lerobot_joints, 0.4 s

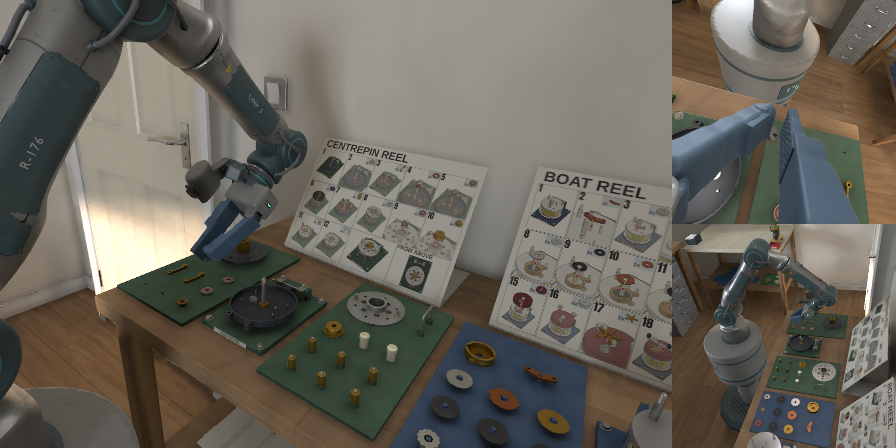R joints 51 29 101 5 99 3, 274 -265 124, -41 64 -65, 83 56 3, 11. Torso joints 75. Base. Camera -368 -244 431, 86 -35 -37, -35 -93 7
{"j1.pos": 51.0, "j2.pos": 29.0, "j3.pos": 101.0, "j4.pos": 5.3, "j5.pos": 99.2, "j6.pos": 2.8, "grip.pos": 12, "t1.pos": 75.0, "forward.pos": 0.0, "left.pos": 0.0, "turn_left.pos": 0.0}

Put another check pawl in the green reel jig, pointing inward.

{"j1.pos": 65.1, "j2.pos": 26.8, "j3.pos": 102.2, "j4.pos": 17.1, "j5.pos": 97.3, "j6.pos": 15.3, "grip.pos": 11, "t1.pos": 75.0, "forward.pos": 0.0, "left.pos": 0.1, "turn_left.pos": 0.0}
